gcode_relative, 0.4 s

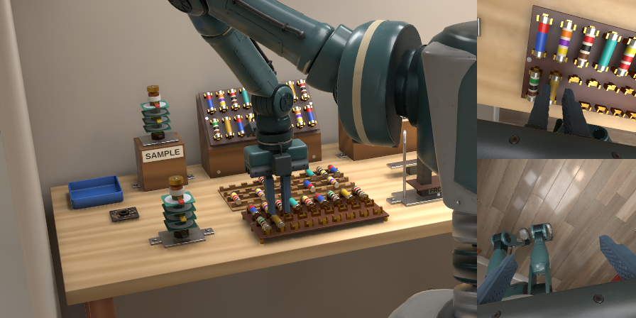R 306 -295 289, 0 0 -100, 0 -100 0, 110. L 200 472 54, 0 0 -100, 71 -71 0, 17. Base. Camera -1017 -179 648, 81 48 -34, 49 -87 -7

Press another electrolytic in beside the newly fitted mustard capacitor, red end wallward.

T2 G91 G1 X89.5 Y12.1 Z6.2
